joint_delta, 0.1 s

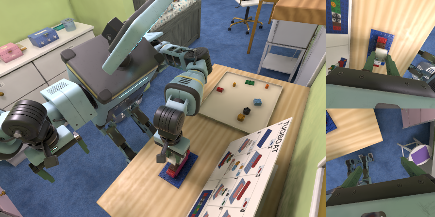R joints 48 102 25 131 125 -109 48, 301 -379 224, 0 0 -100, 0 -100 0, 110. L joints 140 -8 -94 69 -73 90 -6, 496 -119 114, -1 0 -100, -99 -13 1, 31. Torso joints 282. Base. Camera 743 -357 718, -52 47 -71, 75 66 -11

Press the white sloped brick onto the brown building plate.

R501499500500500500500500 L494492496493491492490469 B500500500
